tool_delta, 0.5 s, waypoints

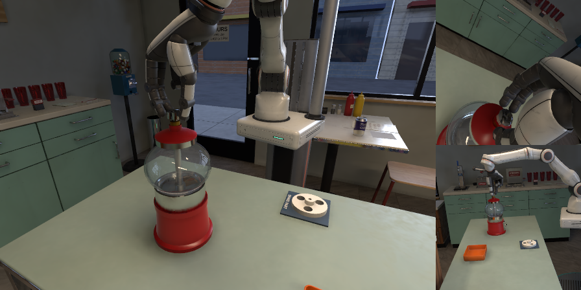R -96 119 502, 0 100 -1, -76 0 65, 37, tips 21 37 177, 33 96 178, 9 96 178, -14 57 94, -30 55 84. Base. Camera 450, 0 38 93, 100 1 0

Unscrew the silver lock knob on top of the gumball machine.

R499499502499499526489t500505500i500494500m500496500r500500500l500500499 B500500500
